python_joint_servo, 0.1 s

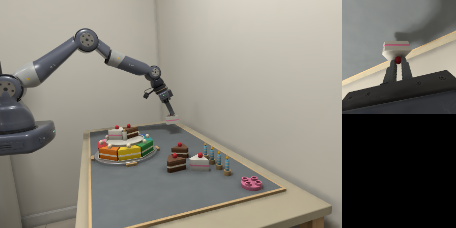R joints -15 65 48 -9 46 21, 742 163 125, 39 -1 -92, 1 100 0, 14. Torso joints 548. Base. Camera 573 -1042 348, 13 97 -19, 99 -14 -5
arm.servo_j([-0.269, 1.126, 0.833, -0.156, 0.798, 0.370])
arm.gripper.move(0.014)
torso.move(0.548)
base.move(0.000, 0.000, 0.000)

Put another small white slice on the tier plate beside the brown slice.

arm.servo_j([-0.211, 0.974, 1.059, -0.190, 0.746, 0.454])
arm.gripper.move(0.009)
